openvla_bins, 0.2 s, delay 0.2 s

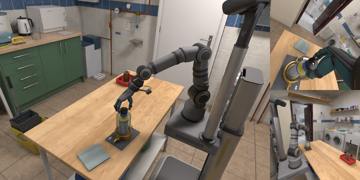R -55 101 905, -5 85 52, -89 19 -41, 45, tips 13 10 105, 18 68 105, 3 68 106. Base. Camera 1558, 6 -86 -50

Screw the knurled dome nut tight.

128 128 128 133 56 87 145 128 128 128 128 128 128 128 128 128 128 128 128
